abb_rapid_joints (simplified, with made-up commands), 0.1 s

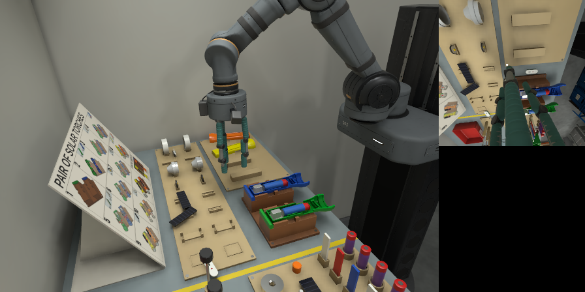R joints -31 48 28 102 -10 61 15, 548 -3 900, 0 9 -100, -79 -61 -6, 54. Torso joints 702. Base. Camera 768 640 1324, -25 -84 -48, -95 31 -6
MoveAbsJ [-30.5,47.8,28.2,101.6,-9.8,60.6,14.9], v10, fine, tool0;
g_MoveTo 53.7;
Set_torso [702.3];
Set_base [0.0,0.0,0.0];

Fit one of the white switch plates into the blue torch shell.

MoveAbsJ [-35.0,52.7,24.8,107.3,-8.0,58.7,30.7], v300, fine, tool0;
g_MoveTo 47.5;
